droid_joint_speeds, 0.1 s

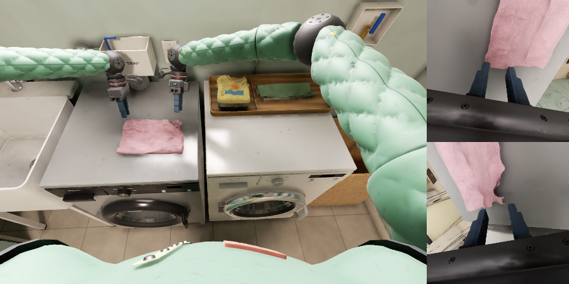R joints 83 6 -111 68 -55 81 -28, 736 156 76, -58 7 -81, 80 -11 -58, 33. L joints 86 50 -114 88 106 -83 -53, 726 388 54, -46 -3 -89, -89 -7 46, 27. Torso joints 826. Base. Head 0 56. Camera 139 6 722, 55 0 -84, 0 -100 0

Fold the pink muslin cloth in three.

[0.01, 0.00, 0.01, -0.04, -0.04, -0.06, 0.05, 0.70, 0.00, 0.06, 0.04, 0.09, -0.16, 0.21, 0.07, 0.71, 0.000, 0.000, 0.000, 0.00, 0.00, 0.00]
